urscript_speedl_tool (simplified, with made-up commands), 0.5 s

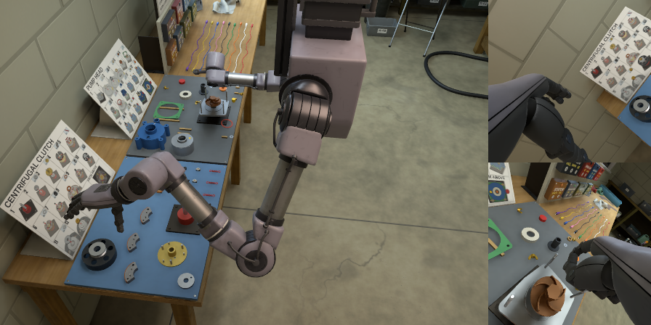R -140 1064 1551, -1 100 -1, -8 1 100, 0, tips 33 79 94, 26 110 121, 5 40 64, -11 37 59, -27 36 54. L -362 825 637, -29 94 -17, 91 21 -36, 96, tips 15 12 123, 26 -105 124, 5 -106 125, -16 -106 122, -40 -102 103. Base. Camera 1213, 0 70 71, 100 0 0

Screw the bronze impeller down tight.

right: speedl(in_tool([-0.022, 0.007, -0.005, 0.36, -0.11, -0.88]), a=5)
right: rq_move(255)
right: set_thumb([0.000, 0.000, 0.000])
right: set_index([0.000, 0.000, 0.000])
right: set_middle([0.000, 0.000, 0.000])
right: set_ring([0.000, 0.000, 0.000])
right: set_little([0.000, 0.000, 0.000])
left: speedl(in_tool([0.000, 0.000, 0.000, 0.00, 0.00, 0.00]), a=5)
left: rq_move(0)
left: set_thumb([0.000, 0.000, 0.000])
left: set_index([0.000, 0.000, 0.000])
left: set_middle([0.000, 0.000, 0.000])
left: set_ring([0.000, 0.000, 0.000])
left: set_little([0.000, 0.000, 0.000])
set_base([0.000, 0.000, 0.000])
